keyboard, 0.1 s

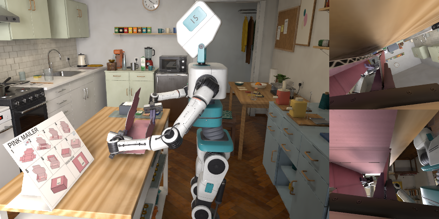R -80 565 1659, 0 42 -91, 98 -17 -8, 3. L -234 564 1466, 6 9 99, -96 -26 8, 2. Base. Camera 640, 0 28 96, 100 0 0

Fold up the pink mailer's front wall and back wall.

R> d5 f7 s1 j7 x3 L> a3 f7 l4 x2
